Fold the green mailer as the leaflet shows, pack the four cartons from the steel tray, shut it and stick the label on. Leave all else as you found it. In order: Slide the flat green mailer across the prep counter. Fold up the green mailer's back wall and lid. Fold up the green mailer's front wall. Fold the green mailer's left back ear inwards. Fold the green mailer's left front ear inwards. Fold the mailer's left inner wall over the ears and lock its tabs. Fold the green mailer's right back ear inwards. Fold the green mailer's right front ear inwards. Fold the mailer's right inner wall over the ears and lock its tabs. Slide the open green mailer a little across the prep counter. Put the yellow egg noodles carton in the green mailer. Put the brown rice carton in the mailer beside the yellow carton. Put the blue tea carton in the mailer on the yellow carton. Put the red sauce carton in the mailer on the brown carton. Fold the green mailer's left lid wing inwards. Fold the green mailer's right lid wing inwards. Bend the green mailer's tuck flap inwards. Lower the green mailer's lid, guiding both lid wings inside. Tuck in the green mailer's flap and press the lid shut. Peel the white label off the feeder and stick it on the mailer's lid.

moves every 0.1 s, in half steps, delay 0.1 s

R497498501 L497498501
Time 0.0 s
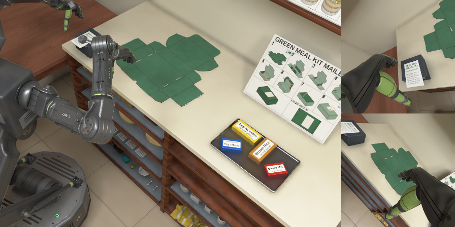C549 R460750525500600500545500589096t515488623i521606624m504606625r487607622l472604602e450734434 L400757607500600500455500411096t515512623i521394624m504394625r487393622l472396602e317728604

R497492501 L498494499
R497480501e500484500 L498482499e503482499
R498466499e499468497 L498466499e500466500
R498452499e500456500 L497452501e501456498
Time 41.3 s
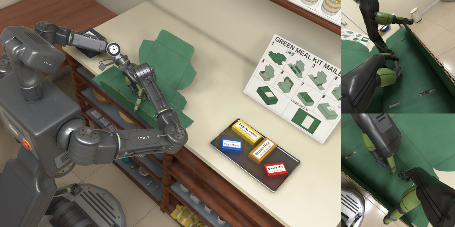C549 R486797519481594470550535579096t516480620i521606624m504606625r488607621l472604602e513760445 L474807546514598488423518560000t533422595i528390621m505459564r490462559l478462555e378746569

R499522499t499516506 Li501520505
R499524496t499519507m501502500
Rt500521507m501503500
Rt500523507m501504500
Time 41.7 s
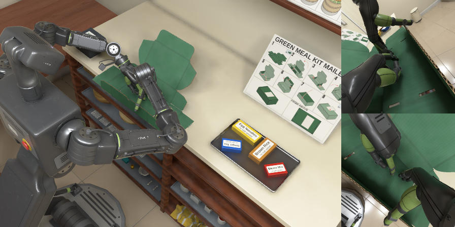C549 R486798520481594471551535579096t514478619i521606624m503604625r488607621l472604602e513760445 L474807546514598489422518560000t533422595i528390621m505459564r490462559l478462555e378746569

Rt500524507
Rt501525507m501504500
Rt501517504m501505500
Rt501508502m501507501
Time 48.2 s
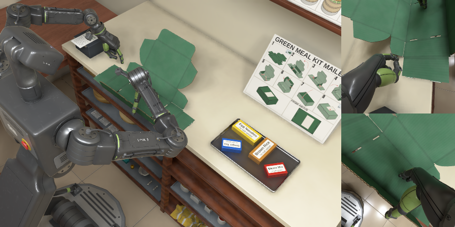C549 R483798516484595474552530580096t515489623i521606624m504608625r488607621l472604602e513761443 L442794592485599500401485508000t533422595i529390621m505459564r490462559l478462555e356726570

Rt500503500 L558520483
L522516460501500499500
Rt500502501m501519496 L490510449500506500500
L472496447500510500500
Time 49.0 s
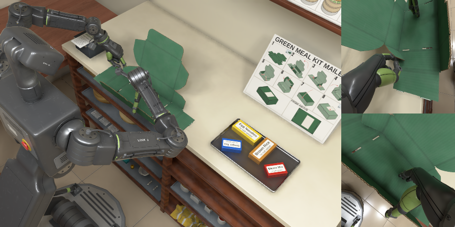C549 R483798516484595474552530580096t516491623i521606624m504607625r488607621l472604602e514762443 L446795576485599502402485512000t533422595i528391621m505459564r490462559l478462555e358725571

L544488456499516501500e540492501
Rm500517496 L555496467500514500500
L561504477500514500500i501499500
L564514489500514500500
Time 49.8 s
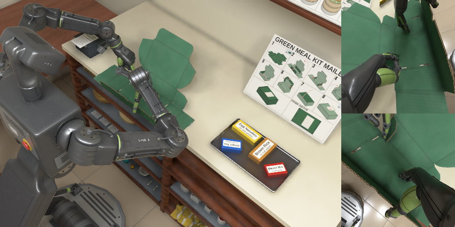C549 R483798517484595475551530580096t516491623i521606624m504606625r488607621l472604602e514761443 L454793567485599505407484532000t533422595i529390621m505459564r490462559l478462555e367725571

L395506523497530500500i499500500e412516498
L399510521499536501500
L404512512500538500500
Rm501517496 L405508496500536500500
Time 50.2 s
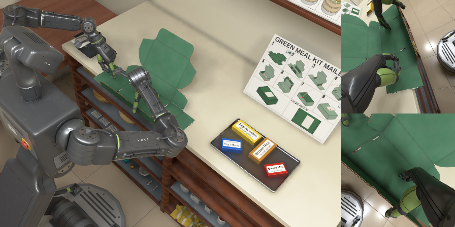C549 R483798517484595475552530580096t516492623i521606624m504607626r488607621l472604602e513761443 L432795571488599509417485554000t533422595i528390621m505459564r490462559l478462555e348728569

L417508477499532501500
L445508448500524503500
Rm501516496 L478510436500514503500
L515508458499506501500e518494505
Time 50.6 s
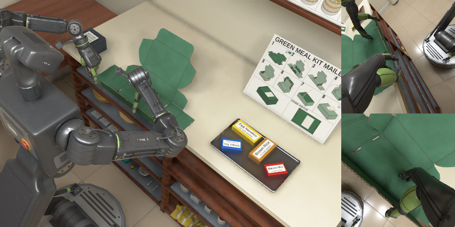C549 R483798517485595475552530580096t516492623i521606624m504607626r488607621l472604602e513761443 L419796563489599511428485568000t533422595i528390621m505459564r490462559l478462555e338730567

L545504493499502501500
L557502523
L557504537
L560502534
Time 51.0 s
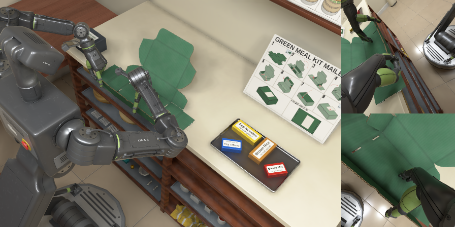C549 R483798517484595475552530580096t516492623i521606624m504607625r488607621l472604602e513761443 L429798564489599510429485569000t533422595i529390621m505459564r490462559l478462555e348729569

Rt500499500 L563500520
Rt500497500m500516497 L565500502
Rt500496500 L564502486e559492504
L559502469
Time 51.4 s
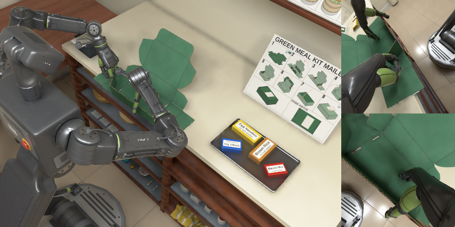C549 R483798517485595475552530580096t515489623i521606624m504606625r488607621l472604602e513761443 L442798565489599510429485569000t533422595i529391622m505459564r490462559l478462555e361729571

Rt500499500 L549500456
L535500444i500499499
L523502445
L509502466i501497499
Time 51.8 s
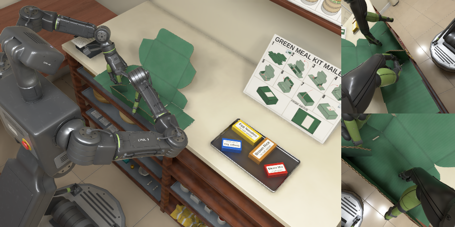C549 R483798517484595475552530580096t516487623i521606624m504606625r488607621l472604602e513761443 L450798554489599511429485569000t533422595i528392622m505459564r490462559l478462555e369729571

Rt499501500 Li501498499
L500500500i501498500
hold
Li501498500
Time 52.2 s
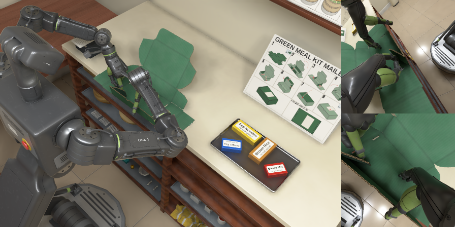C549 R483798517484595475552530580096t515488623i521606624m504606625r488607621l472604602e513761443 L450798553489599511429485569000t533422595i529390622m505459564r490462559l478462555e369729571

hold
L506500500i501498499
hold
Rt500501500 Li500499499
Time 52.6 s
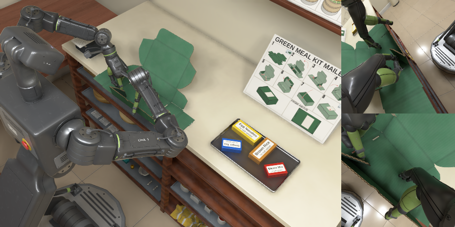C549 R483798517484595475552530580096t515488623i521606624m504606625r488607621l472604602e513761443 L451798553489599510429485569000t533422595i529389621m505459564r490462559l478462555e369729571

Li500499499
hold
hold
Li501500500
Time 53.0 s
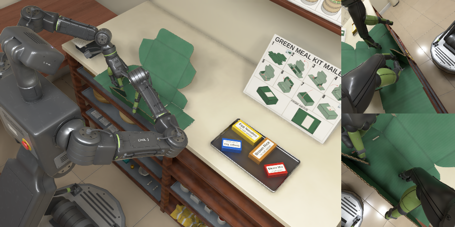C549 R483798517484595475552530580096t515488623i521606624m504606625r488607621l472604602e513761443 L451798553489599510429485569000t533422595i529389621m505459564r490462559l478462555e369729571

Rt500501500
Rt500502500
Rt500503500
Li500501500
Rt500503501
L501502501i500501501
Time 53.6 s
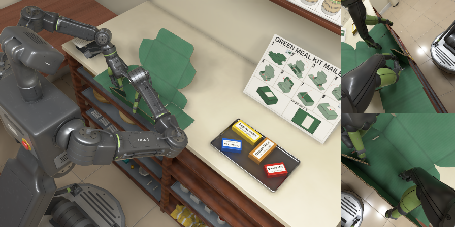C549 R483798517484595475552530580096t515491623i521606624m504606625r488607621l472604602e513761443 L451798553489599510429485569000t533422595i529390621m505459564r490462559l478462555e369729571

Li500501501
Li500500501
hold
hold
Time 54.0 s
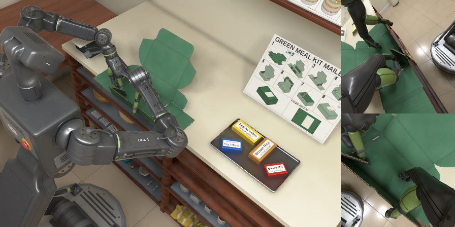C549 R483798517484595475552530580096t515491623i521606624m504607625r488607621l472604602e513761443 L451798553489599510429485569000t533422595i529391622m505459564r490462559l478462555e369729571

Rt500501500 Li500499499
hold
Rm501515497
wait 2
Li501499499
hold
Rm500516497
Li501500500
Li501499500
hold
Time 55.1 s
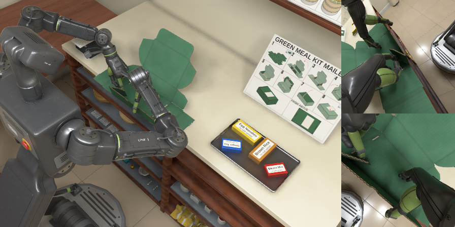C549 R483798517484595475552530580096t516491623i521606624m504606625r488607621l472604602e513761443 L451799553489599510429485569000t533422595i529391621m505459564r490462559l478462555e369729571

Li501500500
Li501499500
hold
hold
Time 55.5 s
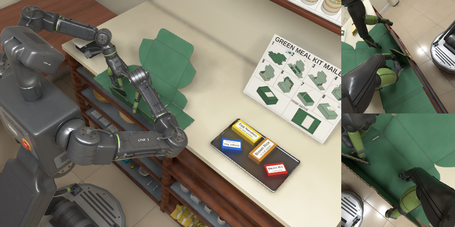C549 R483798517484595475552530580096t516491623i521606624m504606625r488607621l472604602e513761443 L451799553489599510429485569000t533422595i529390621m505459564r490462559l478462555e369729571

Li500499500
hold
Rm500516498
hold
Li500499499
Li500498499
Li500499499
Rm500516497
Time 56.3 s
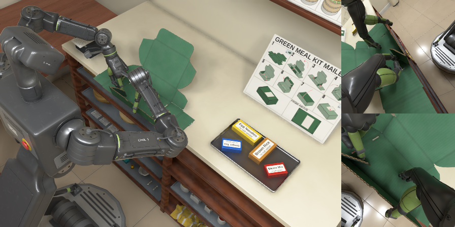C549 R483798517485596475552530580096t516492623i521606624m504606626r488607621l472604602e513761443 L451799553489599510429485569000t533422595i529390621m505459564r490462559l478462555e369729571

hold
Rm500516496
hold
Li501500500
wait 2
Li501500501
hold
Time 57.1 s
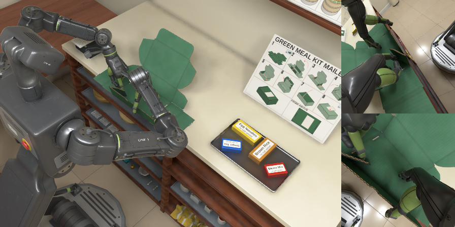C549 R483798517484595475552530580096t516492623i521606624m504606625r488607621l472604602e513761443 L451798553489599510429485569000t533422595i529390621m505459564r490462559l478462555e369729571

hold
Li501498499
hold
Li500498499
hold
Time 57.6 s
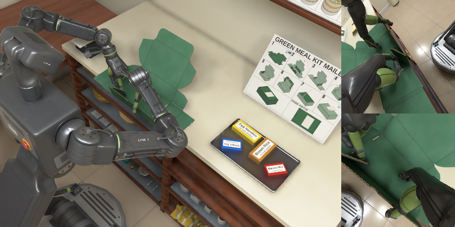C549 R483798517484595475552530580096t516492623i521606624m504606625r488607621l472604602e513761443 L451799553489599510429485569000t533422595i529389621m505459564r490462559l478462555e369729571

hold
hold
Li500500499
Rt501501500
Li500501500e496522501
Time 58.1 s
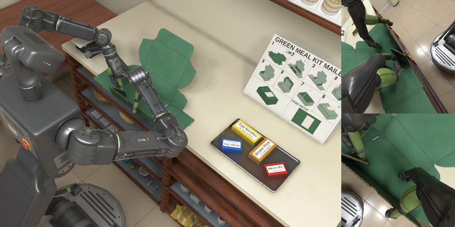C549 R483798517484595475552530580096t516492623i521606624m504606625r488607621l472604602e513761443 L451798553489599510429485569000t533422595i529389621m505459564r490462559l478462555e369729571

Re496510501 L501500499i501501501e493546501
L501500499i501502501e489554500
Rm499516497 Li501501500e494556497
L503500500e496552496
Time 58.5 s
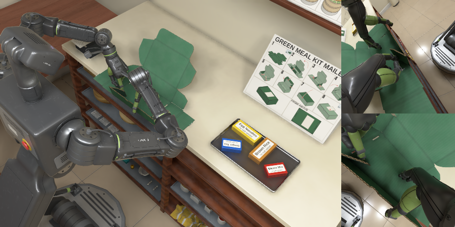C549 R483798517484595475552530580096t516492623i521606624m504606625r488607621l472604602e513762443 L451798553489599510429485569000t533422595i529391622m505459564r490462559l478462555e368736571

Rt499500500 Le497548494
L503500500e500554492
Le503556489
Le505554487
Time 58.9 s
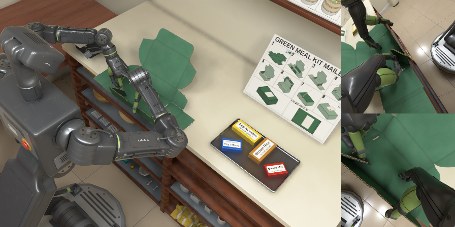C549 R483798517484595475551530580096t516491623i521606624m504606625r488607621l472604602e513762443 L451798553489599510429485569000t533422595i529391621m505459564r490462559l478462555e367751569

Le507554485
Rm500516498 Li499500500e510554482
L503500500501502499500e512552480
Le515554478
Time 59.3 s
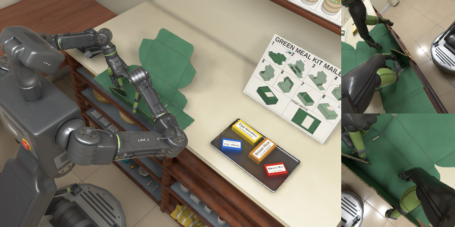C549 R483798517484595475552530580096t516491623i521606624m504606626r488607621l472604602e513762443 L451798553489599510429485569000t533422595i528392621m505459564r490462559l478462555e369762565

L503498500e519554474
L501494518e517534481
R500520494m500516497 L499484554i501499500e510500499
L498464562
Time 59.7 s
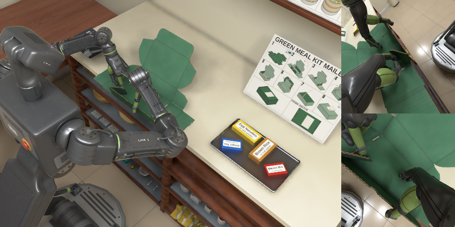C549 R483798517484596475552530580096t516491623i521606624m504607626r488607621l472604602e513761443 L450797558489599510430485569000t533422595i528391621m505459564r490462559l478462555e372769562

R500518497 L498438541500498497500i501499500
Rm500516496 L482440525497496489500
L454466530493492479500
L433492536491490470500
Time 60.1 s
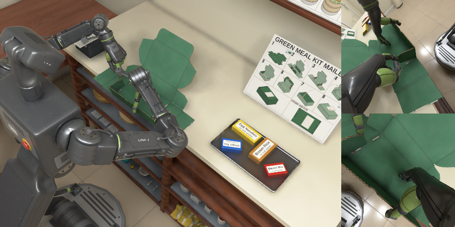C549 R483798517484595474551530580096t516491623i521606624m504607626r488607621l472604602e513761443 L446786566498600508426493567000t533422595i529390621m505459564r490462559l478462555e366766564

R499518496 L423504540491490467500
L424512536491488467500
L429520529494486467500
L433528522498484469500
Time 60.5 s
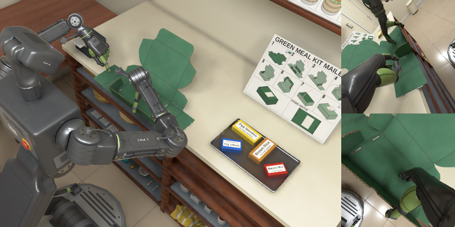C549 R483798517484595474552530580096t515491623i521606624m504607625r488607621l472604602e513761443 L430789573523597503422516560000t533422595i529390621m505459564r490462559l478462555e339768558

L437534518499484470500
Rt500498501m501515497 L439540514501484472500
Rt500497501 L443542513502484473500
Rt500498500m501514497 L443542513501484475500
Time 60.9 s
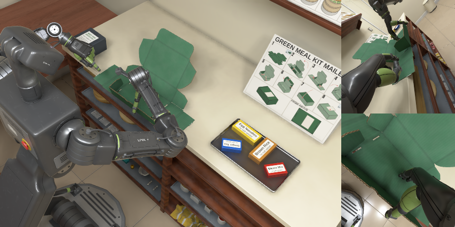C549 R483798516484595474552530580096t515487623i521606624m504608625r488607621l472604602e513761443 L417796577543590509420533551000t533422595i529390621m505459564r490462559l478462555e318768546

L444546514501484475500
Rm501513497 L452550513502486476500
L470558509500490483500
L491560503499494493500
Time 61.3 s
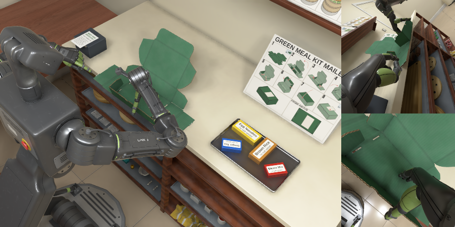C549 R483798516484595474552531580096t515487623i521606624m504608625r488607621l472604602e513762443 L406806580557581515423547543000t533422595i529390621m505459564r490462559l478462555e312778531

Rm501512498 L510558499
L521550499
Rt500502500m501511498 L534530498
L540508495
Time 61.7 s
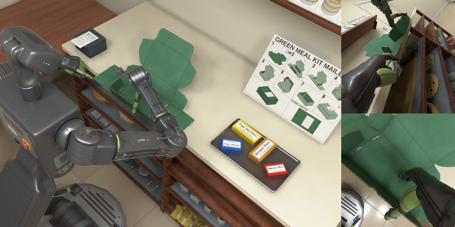C549 R483798516484595474552530580096t515487623i521606624m504608625r488607621l472604602e513762443 L410816579557581515423548542000t533422595i529390621m505459564r490462559l478462555e317784530

Rt500503500 L530484497
L518462499500502500500
Rt500503501 L520440498494508503500
Rt500504501m500511499 L530428499486514508500i500498499e514460558
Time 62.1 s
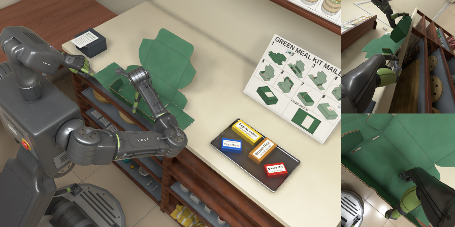C549 R483798516484595474552530580096t516490623i521606624m504607625r488607621l472604602e513762443 L414811579557581514423547543000t533422595i529391622m505459564r490462559l478462555e318783532

Rt500503501 L544428500481520512500
L555432500478522515500
L562440496477524514500
Rm501510499 L567444489476524512500
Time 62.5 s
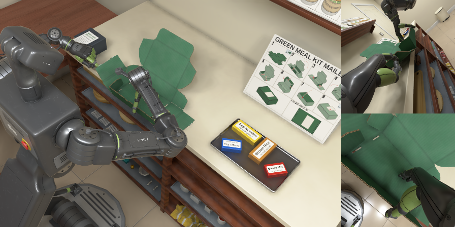C549 R483798517484595474552530580096t516491623i521606624m504607625r488607621l472604602e513761443 L425795577549587490426547548000t533422595i529391621m505459564r490462559l478462555e330775550

L570448478476524512500i499498500
Rt499501500 L566456473479522509500
L543474481487514504500
L516490493496504501500i500497499
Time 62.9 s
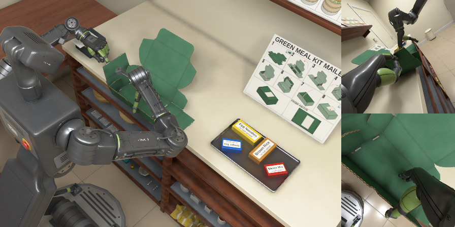C549 R483798517484595474552530580096t515491623i521606624m504606625r488607621l472604602e513761443 L437786572540586470431550552000t533422595i528390622m505459564r490462559l478462555e347774557

Li500498499
hold
hold
Rt500501500 Li500497498
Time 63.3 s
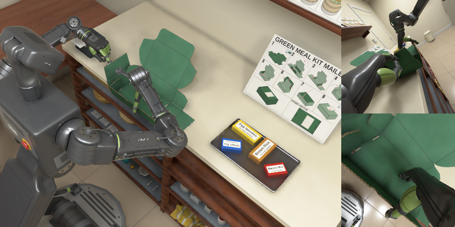C549 R483798517484595474552530580096t515491623i521606624m504606625r488607621l472604602e513761443 L437786572540586470431550552000t533422595i528390622m505459564r490462559l478462555e348774557

hold
Li500498499
hold
Rt500501500 Li501499500
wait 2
Rt501500501
Rm500511499
Li501500500
Rt500502500
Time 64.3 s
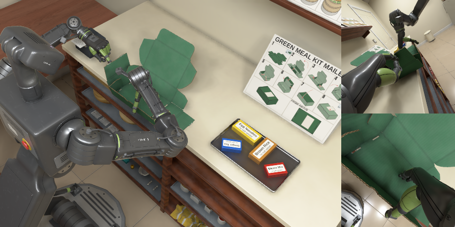C549 R483798517484595474552530580096t516490623i521606624m504606625r488607621l472604602e513761443 L437786572541586470431550551000t533422595i529389621m505459564r490462559l478462555e347774557

hold
L503500500
hold
hold
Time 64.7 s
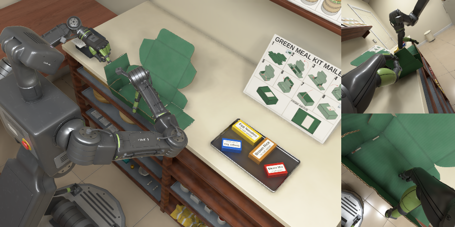C549 R483798517484595474552530580096t516492623i521606624m504606625r488607621l472604602e513761443 L437786572541586470431551551000t533422595i529390621m505459564r490462559l478462555e348774557

Li500499499
Rm501511498
hold
Li499499500
Li499500500
hold
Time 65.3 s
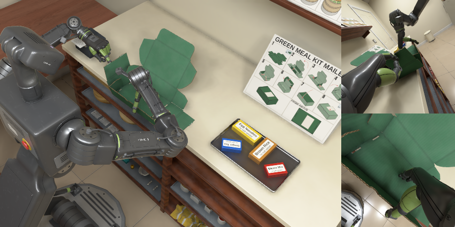C549 R483798517484595474552530580096t516491623i521606624m504606625r488607621l472604602e513761443 L437786572541586470431551551000t533422595i529390621m505459564r490462559l478462555e348774557

Li500499500
Li500499500
Rt499501500
hold
Lt500503504m500501502
Lt498520519i497501501m500501517r500503508l500501501
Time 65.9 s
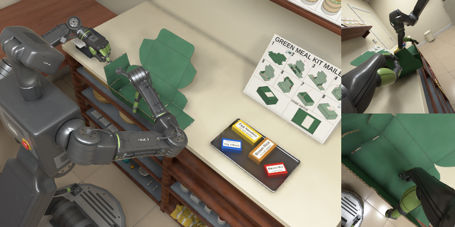C549 R483798517484595474552530580096t515492623i521606624m504606625r488607621l472604602e513761443 L437786572541586470431551552000t533423596i529391621m505460564r490462559l478462555e348774557

Lt492548530i496503502m499484546r499499534l502506516
Lt486573525i495504503m499456556r498472558l499489544
Lt487565511i497502502m499437541r497436552l493452551
Lt489545499i497500501m499449516r498438528l492430529
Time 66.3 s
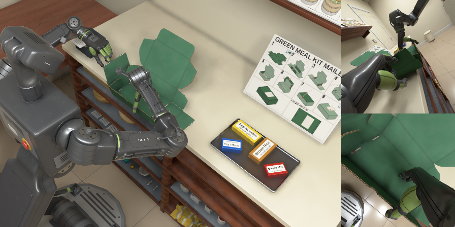C549 R483798517484595474552530580096t515492623i521606624m504606625r488607621l472604602e513761443 L437786572540586470431550552068t521491627i524395624m504421624r488437618l477452600e348775557

Lt494522496i497499500l496448504
Rm500511499 Li497499499m500490499r500484498
Rt500501501 Lr500491498l500491496
Lm500496499
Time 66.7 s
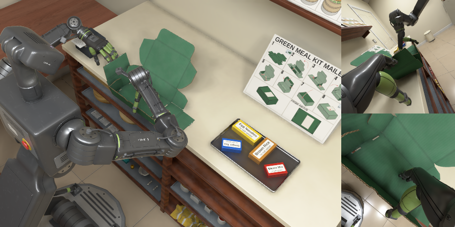C549 R483798517484595474552530580096t515491623i521606624m504606625r488607621l472604602e513761443 L437786572540586470431550551096t515512623i520397625m504395626r488396622l472399604e348774557

Li501497499
hold
L503498497t500492502i501502500m500504500r500505500l501503502
L507496493t500483501i500510500m500512500r500512500l501508504
Rm501511499 L513492488499500499500m500512500r500512500
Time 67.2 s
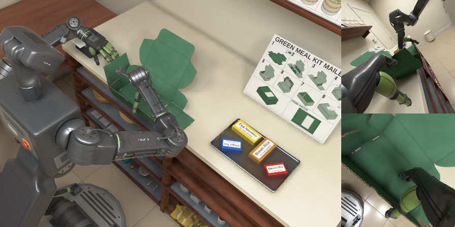C549 R483798517484595474552530580096t515491623i521606624m504607625r488607621l472604602e513761443 L438786571541586470431550551095t515508624i521401626m504396625r488396622l472398603e348775557

L519490485t500489500i500507499m500512500r500512500l500507503
L520490484499502499500t500490500i500508499m500512500r500512500l500506503
L519490482499502499500t500493500i500510500m500511500r500511500l500512503
L519492482499502499500t500495500i500504500m500505500r500505500
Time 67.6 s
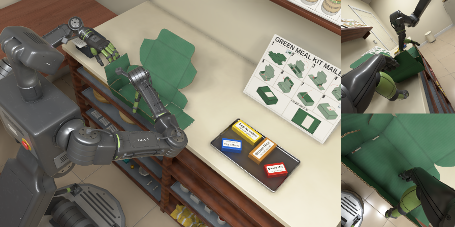C549 R483798517484595474552530580096t515491623i521606624m504607625r488607621l472604602e513761443 L441784568542585469432552551063t515491624i521413625m504414625r488413621l472407608e350775557

L517492483499502499500t500501500r500503500
L519490485499502499500t500493500i500503500m500501500r500502500
Rt501501500 L519490485499502499500t501484498i500508499m500503499
L517490483497500497500t502474496i500514499m500506499
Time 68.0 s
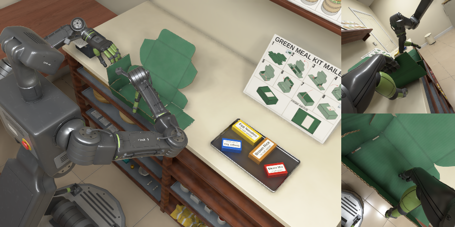C549 R483798517484595474552530580096t515491623i521606624m504607625r488607621l472604602e513761443 L444782565542585467433553552053t515486624i521417626m504419625r488418621l472416609e352776557

L517490483t500505500i500499500m500499500
Rt500501500 L517490483499502499500m500496501
L519490482499502499500i500493500m500494501
L519490482497502497500t499507500m501495501r500499500l500499500
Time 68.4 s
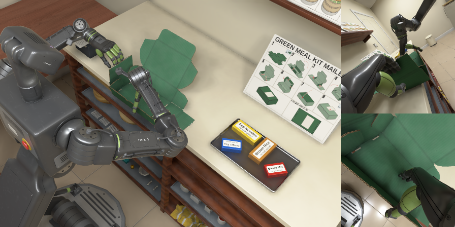C549 R483798517484595474552530580096t516492623i521606624m504606625r488607621l472604602e513761443 L448780562543584466434555551049t515484624i521419625m504420625r488418621l472416609e354777557

L529500475497502494500t500504500i500498500m501494501r500498500l500498500
L539512466496502493500t500505500i500496500m501493500r500496500l500497500e520516492
L545526460494502494500t500508500i500492500m500489499r500493500l500493499
Rm500511498 L545534460497502497500t500503500i500496500m500493500r500497500l500497500
